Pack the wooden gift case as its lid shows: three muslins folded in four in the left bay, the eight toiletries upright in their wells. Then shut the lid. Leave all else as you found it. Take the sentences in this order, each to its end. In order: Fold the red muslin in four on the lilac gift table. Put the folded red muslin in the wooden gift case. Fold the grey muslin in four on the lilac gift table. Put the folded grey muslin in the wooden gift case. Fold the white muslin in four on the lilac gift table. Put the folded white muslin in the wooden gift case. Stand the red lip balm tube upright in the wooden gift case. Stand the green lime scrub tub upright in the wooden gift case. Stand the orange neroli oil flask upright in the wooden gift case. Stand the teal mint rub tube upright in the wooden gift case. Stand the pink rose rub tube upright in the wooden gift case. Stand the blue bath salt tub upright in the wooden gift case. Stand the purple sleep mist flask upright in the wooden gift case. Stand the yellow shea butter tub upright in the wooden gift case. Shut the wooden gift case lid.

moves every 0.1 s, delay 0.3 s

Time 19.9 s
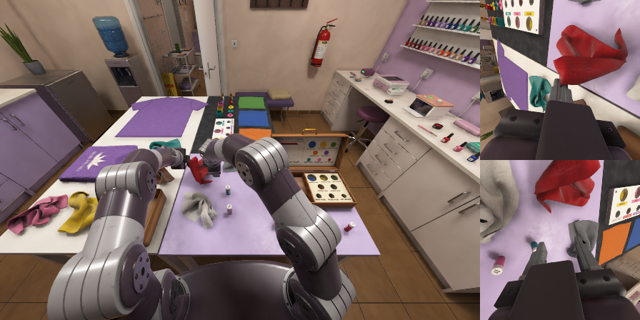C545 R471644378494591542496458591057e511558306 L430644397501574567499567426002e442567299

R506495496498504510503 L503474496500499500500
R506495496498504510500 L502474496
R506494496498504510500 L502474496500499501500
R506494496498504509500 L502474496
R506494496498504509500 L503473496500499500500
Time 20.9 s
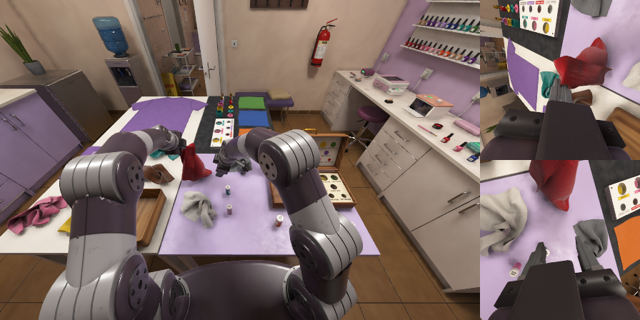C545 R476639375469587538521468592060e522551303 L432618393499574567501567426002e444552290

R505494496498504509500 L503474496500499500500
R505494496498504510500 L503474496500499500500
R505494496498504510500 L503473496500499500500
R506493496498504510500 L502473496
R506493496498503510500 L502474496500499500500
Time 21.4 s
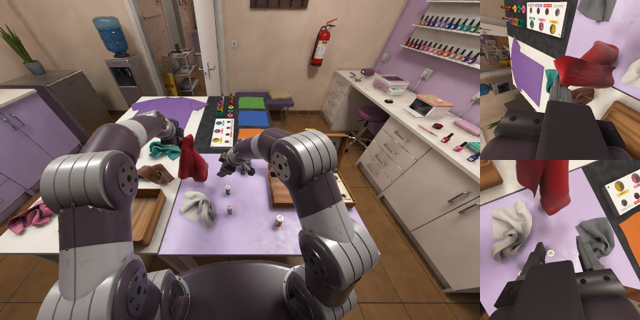C545 R479636373455581538535477591063e528549300 L433602391497574567503567426002e446547286

R506494496497503510500 L502474496
R505494496497504510503 L503474496500499500500
R505494496498504509500 L503475496
R506494496498504509500 L502474496500499500500
R506494496498504509500 L502475495
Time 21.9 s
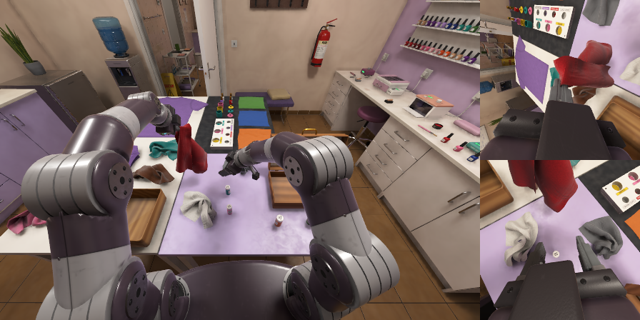C545 R481633371444574538544488589063e533550297 L434590390496574567504567426002e446544283

R505494497498503509500 L502477496
R504495497499502507500 L502482497500499500500
R503497498499502504500 L502488498
hold
R500499499500500501500 L500498499
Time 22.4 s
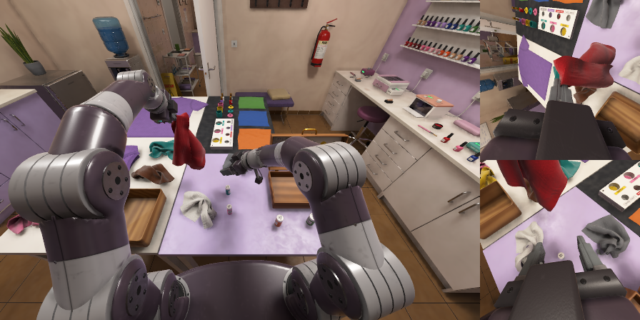C545 R484631370435565539551499586066e536551295 L435577388495574567505567426002e447542282

hold
hold
hold
hold
R500499498
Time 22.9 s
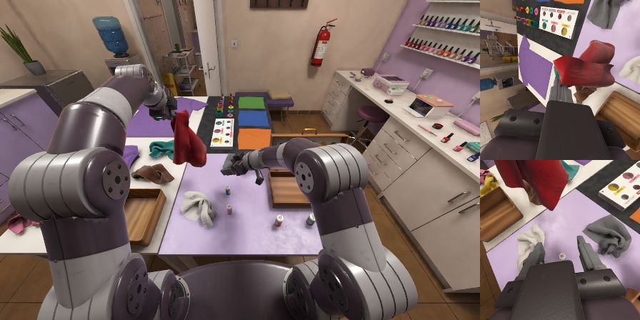C545 R484630370434564539551500586066e537551295 L435576388495575566506567426002e447542282

R499499498
hold
hold
hold
hold
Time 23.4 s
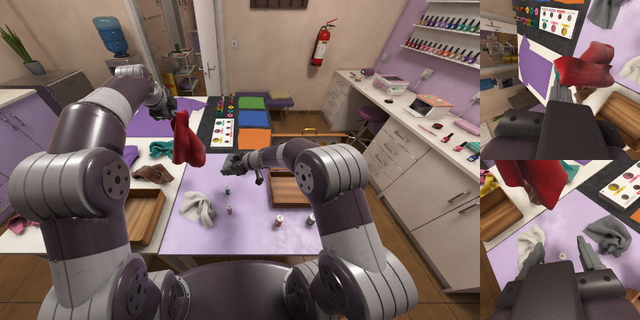C545 R484630370434564539551500586066e536551295 L435576388495575567506567426002e447542282

hold
hold
hold
hold
R498498499501500501500 L501499499501501500500
R495497498501499502497 L501499499501503500500
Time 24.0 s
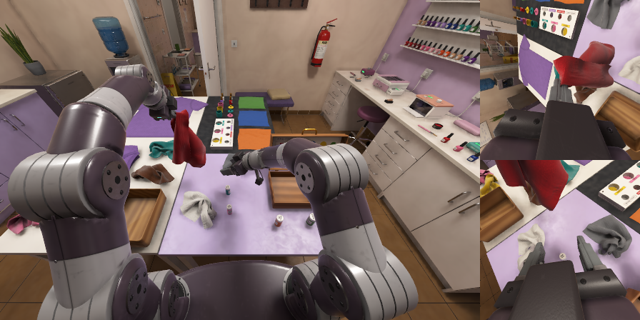C545 R484630370434564539551500586066e536551295 L435576388495575567506567426002e447542282

R491496498502499504500 L501499499501505500500
R487495498504499506500 L501499499502506500500
R485493497504498507500 L501499499502507500500
R485493496504498507496 L502498499502507500500
R485493497504498507500 L502498499502508500500
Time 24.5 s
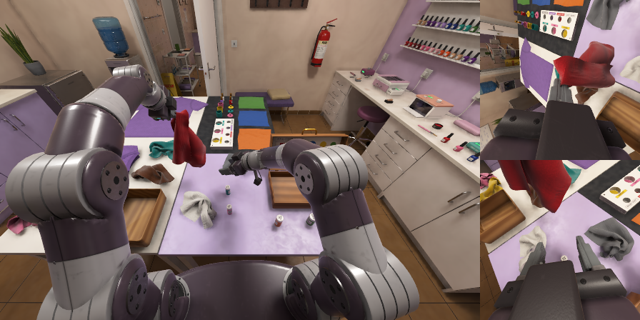C545 R480629369430559541550500586063e536553294 L435576388500573568501568427002e446542281

R484493497504498508500 L502499499502508499500
R484493497504498508500 L501499499502508499500
R485493497504498507496 L502498499502508500500
R485493497504498507500 L502498498502507500500
R485493496504498508500 L502499498502507500500
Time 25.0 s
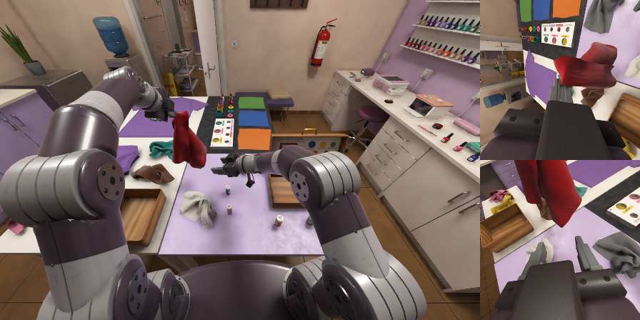C545 R471626368421545542547501588059e534556294 L436576388510571570490571430002e445542281

R486492496504498508500 L502499499502507500500
R487493497504499507497 L501498499502507499500
R490495498503499505500e496503503 L501498499501505499500
R494497498502499503500e497501503 L501499499501503500500
R498498498e498501501 L501499499501502500500
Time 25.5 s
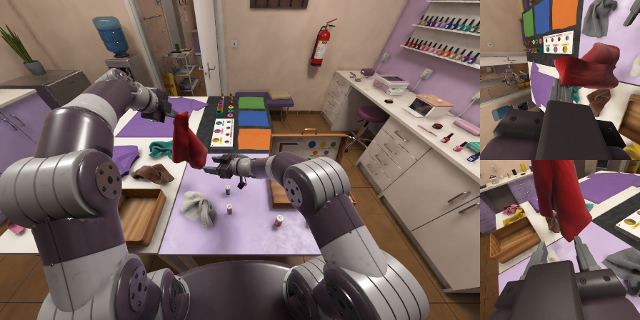C545 R463622367415531542544500590052e532560294 L437576388520568570481573434002e443543281

R500499498e499501500 L501499498500501500500
Re500501500
L501499499
hold
hold
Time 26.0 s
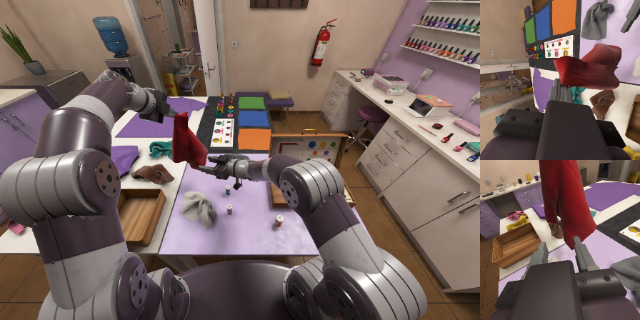C545 R461622367414528542544500590052e532561295 L437576388523568570479574436002e443543282

hold
R503495499
R506489500500500499500
R510481500499499498500
R513475501499499497497
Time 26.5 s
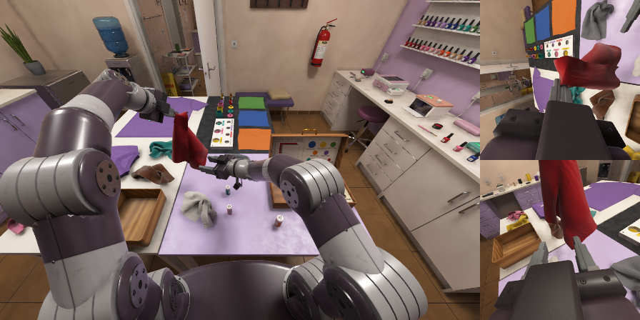C545 R461621367414528542544500590052e532560294 L437576388523568570479574435002e443543282

R513472502499500497500
R511470502498500497500
R509469503498499497500e505480495 Le500501500
R507471503499499497500e503481497 Le500502500
R503471504499499497500
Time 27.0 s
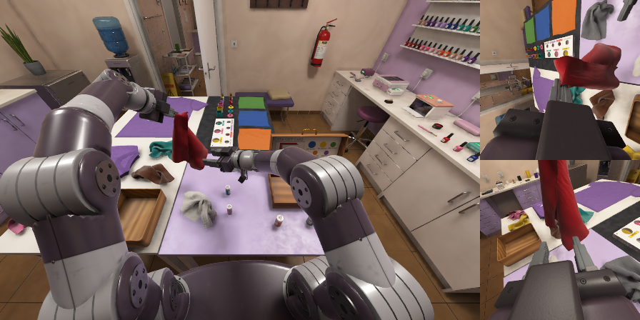C545 R467608368415533540543500590049e536552289 L437576388523568570479574435002e443543282

R501470504499500497497
R500470505499500497500
R499470506499499498500
R498470508499499498500
R497470509499500498500
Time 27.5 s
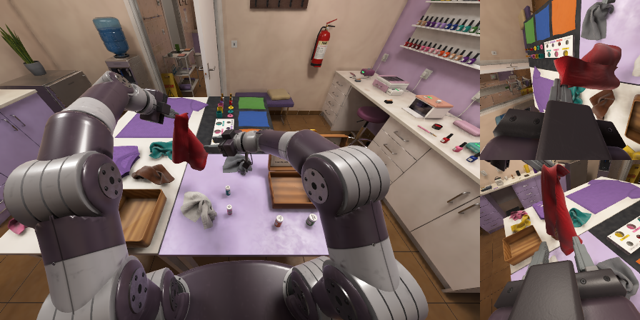C545 R469593370417540538542500591046e537545287 L437577388523568570479574435002e443544282

R495470510499500498500
R493470510499500498497
R491471510499500498500
R491474510
R493480508500499499500
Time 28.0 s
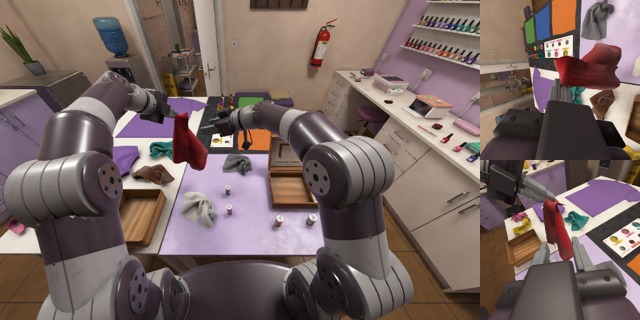C545 R466577376418544536541500591043e536543290 L437577388522568570479574436002e443544282

R495486505
R498493502500500500500
hold
hold
hold
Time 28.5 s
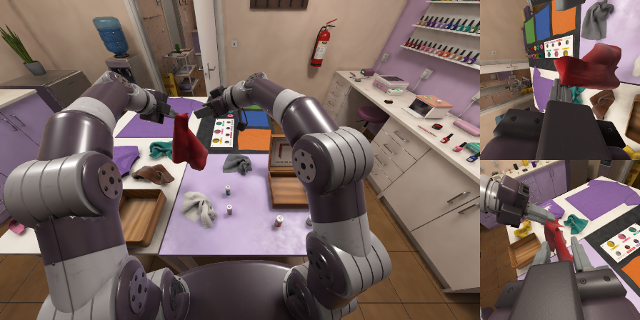C545 R463568380419547535540500592043e533543295 L437577388523568570479574435002e443544282

R498502498
R495505497500500500496
R491509496
R487513495
R486514495
R487512496501500500497
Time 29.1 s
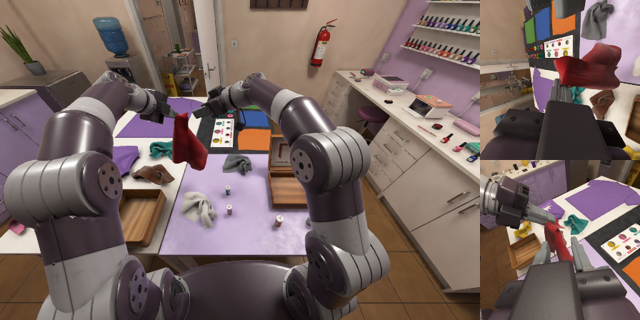C545 R460570379419547535540500592039e532544295 L437577388523568570479574435002e443544282

R488510498
R489508500
R490507502
R490506503
R490504504
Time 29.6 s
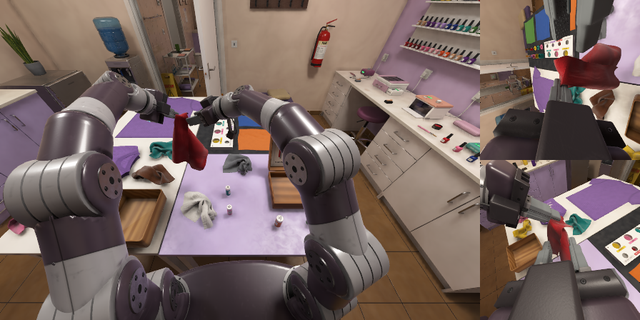C545 R453577378419547536540500592036e529545296 L437577388523568570479574435002e443544282

R491502505
R493500504
R494497502
R494493501
R495489502
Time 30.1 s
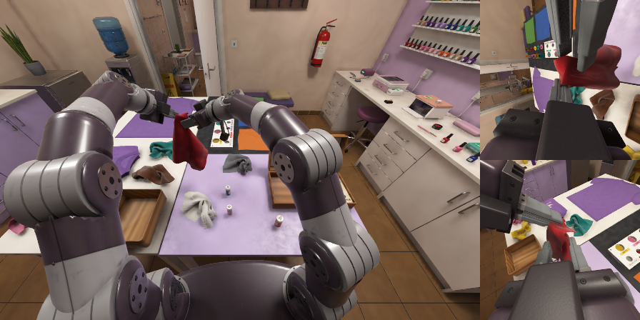C545 R447580381419547536540500592036e526548300 L437577388523568570479574435002e443544282

R496487502
R496485501
R498488500
R499491499
R500495499
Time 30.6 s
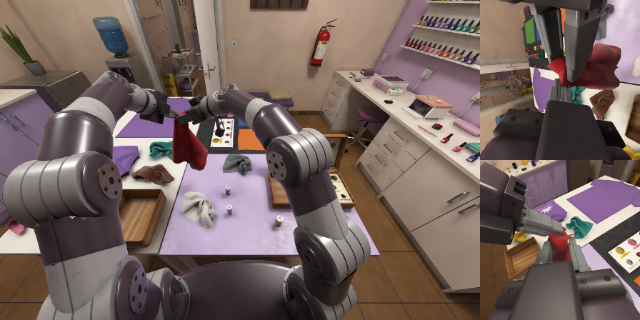C545 R444575382419547536540500592036e524549302 L437577388523568570479574435002e443544282

R501497499
hold
hold
hold
hold
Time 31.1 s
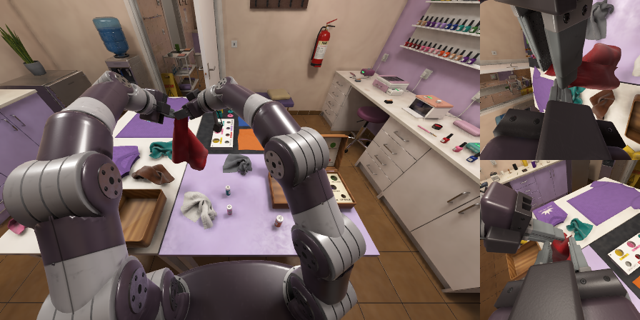C545 R444572383419547536540500592036e524549302 L437577388523568570479574435002e443544282

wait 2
R504497497
R508495496
R513494494
R516494492
R516496492
R515499493
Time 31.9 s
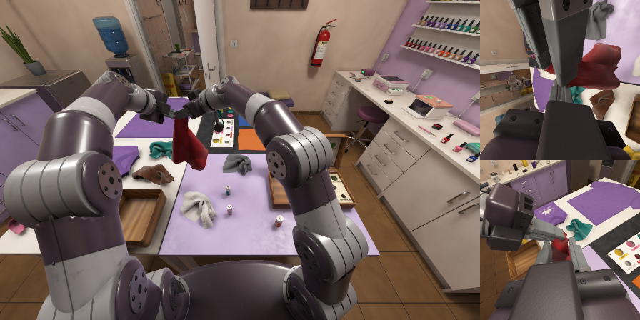C545 R446571382419547536540500592036e526547300 L437577388523568570479574435002e443544282

R513505494
R511513494
R509518495
R506519496
R502515498
